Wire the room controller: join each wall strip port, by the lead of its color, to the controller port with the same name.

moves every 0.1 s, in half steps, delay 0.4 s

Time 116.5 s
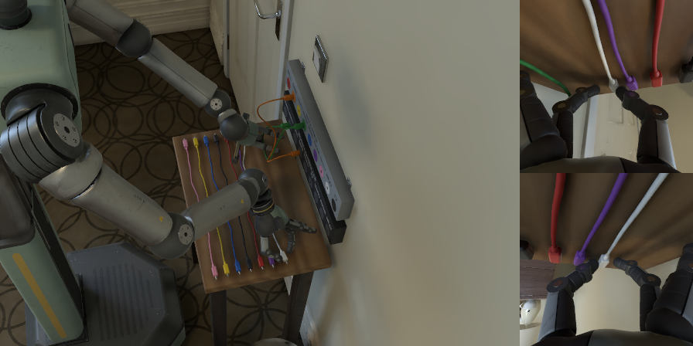C554 R522881458539582457574500568020t500480645i523602629m500517647r477600631e454790420 L497879560518582555405500532022t500523644i523397629m500484646r477397629e417788567

Rt500512495i500498502m500482492r500501499 Lm500505500
Rt500524487i500494505m500466478r500498501 Lm500505500
Rt500533479m500456464r500495504 Lt500502501m500505500
Ri500494505m500458466r500494505 Lm500505500
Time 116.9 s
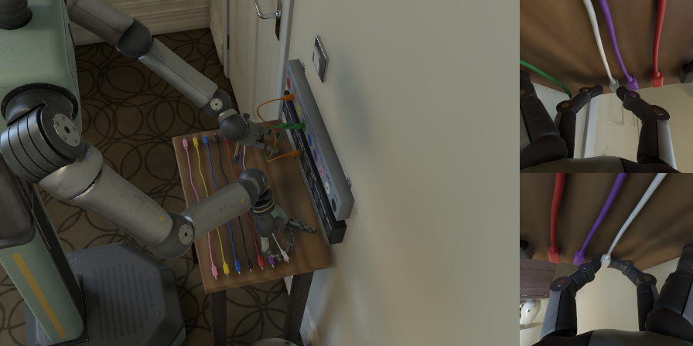C554 R522881459539582457574500568012t500483645i523602629m500513647r477600631e454790420 L497879560518582555405500532018t500524644i523397629m500488647r477397629e417788567

Rt500528485i500494505m500462474r500495504 Lm500505500
Rt500526486i500494505m500464475r500496503 Lt500495499i500501501m500508496r500501501
Rt500529484i500493505m500460471 Lt500485495i500505505m500520488r500506505
Rt500531481m500457466 Lt500481494i500506505m500523486
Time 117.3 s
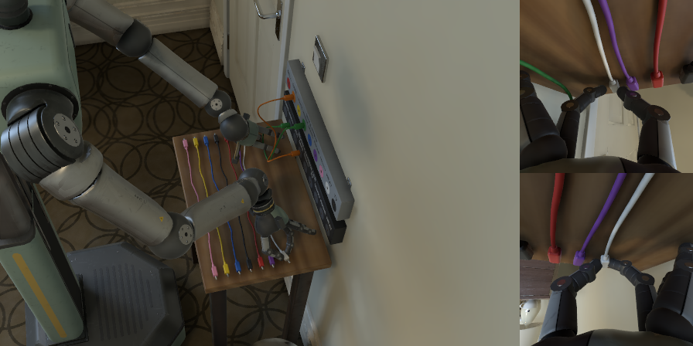C554 R523881459539582458574500568006t500485644i523598633m500509645r477595635e454790420 L497879560518582555405500532014t500526644i523397629m500494647r477397629e417788567

Ri500494504 Li500506505m500522486r500506505
Ri500494504 Lt500482494i500506505m500523486r500506505
Ri500493504 Li500506505m500524485r500506505
Lt500481493i500507505m500525484r500507505
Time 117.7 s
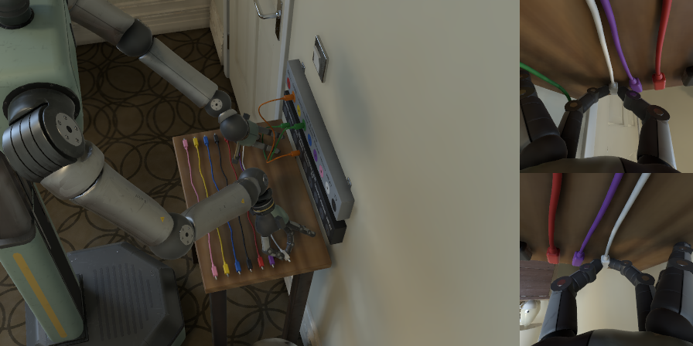C554 R523881459539582458574500568006t500486644i523595636m500510646r477590639e454790419 L497880561519582554405500532008t500525645i523398630m500499645r477399630e417788567

Lt500479492m500527482r500506504
Ri500493504 Lt500476490m500531477
Lt500473488i500505503m500535473r500504502
R497492497 L496490501t500468485i500506504m500540466r500504502
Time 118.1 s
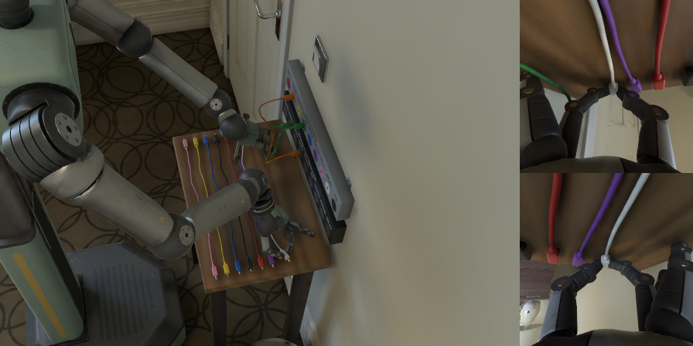C554 R523881459539582458574499568006t500486644i523593637m500510645r477589640e454790419 L497880561519582554405500532007t500524644i523405636m500499645r477406636e417788567

R493474496 L494472499t500467483i500506504m500542463r500504502
R483454496500498502500i500493504 L485454494i500505503r500504502
R470438496500494500500t500527486i500493504m500462474r500498501 L472440487500504500500r500504502
R458426494498490500500t500522490i500493504m500469481 L457430483500508500500r500504502
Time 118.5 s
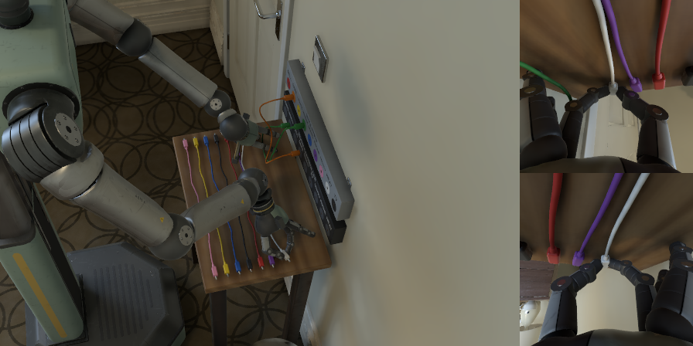C554 R523881459539582458574499568006t500486644i523591638m500510645r477589640e454790419 L497880561519582554405501532006t500523644i523408638m500499645r477413641e417788567

R449414491498488500500t500523489i500493503m500467480 L449418481500510500500i500502501r500503501
R448406493502484500500t500526486i500496502m500463475r500498501 L451410481500512500500
R452402496504482499500t500529483m500460471r500497502 L457402481499516498500i500502501r500502501
R450406495505480497500t500532480m500457466 L454406476497518495500
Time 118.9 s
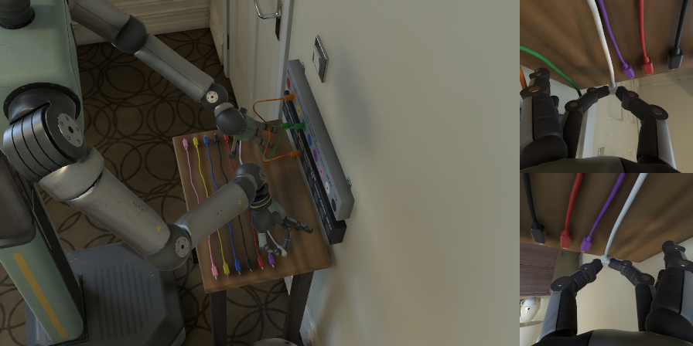C554 R519872458540582459572499569006t500486644i523583642m500510646r477589640e451790411 L494871560519582554406500533006t500522644i523415642m500499645r477418643e412789572

R438414492507478496500 L443416473496518493500
R422428489508478494500t500531481r500500499e451496440 L427428471494520492500e427502521
R411438486508480494500r500502499e456488439 L415438468494520492500
R407444485503482495500r500500499e468480440 L412446465495518495500
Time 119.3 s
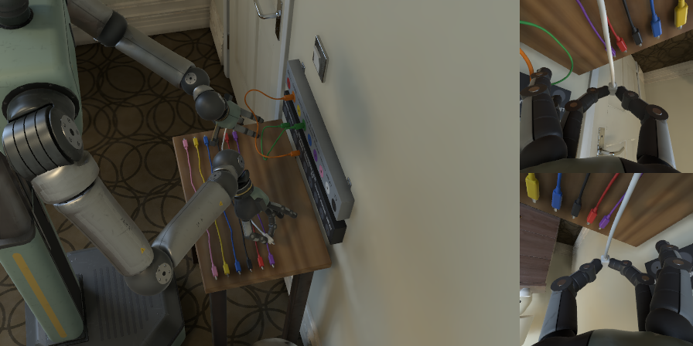C554 R509852457545583466563498577006t500486644i523577646m500509646r477586642e443792398 L484852556526582551410502543006t500522644i523417643m500499645r477421645e398791579

R407446483499482496500r500498501e481476446 L415446462497518497500
R435452481495480495500r500499500e495474455 L443450457498520500500
R471462482494476492500r500497501e510470461 L481458452499522498500
R511474482490474491500 L523470450500522494500
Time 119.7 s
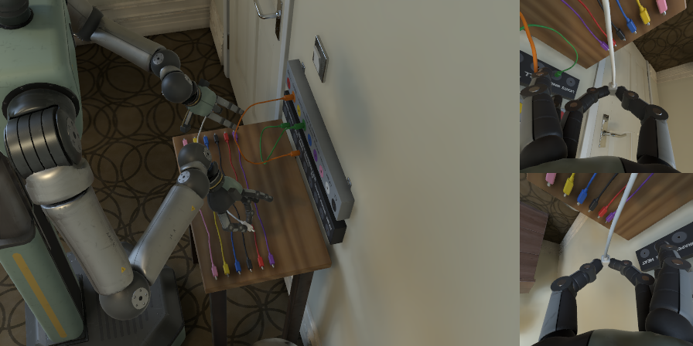C554 R493836455553582479550491586006t500486644i523577646m500510646r477585642e433790384 L470836550538582543417509555006t500522644i523417643m500499645r477422645e382791584

R543484484490472491500t500529483m500459469r500496502 L556480450500522494500
R559490486492470492500t500524487i500498501m500465477r500494503 L574486451500522494500
R564492485493468496500t500519491i500497501m500472484r500493503 L576488453500522494500
R560490484498466500500t500515494m500478489r500495502 L571488456500520494500
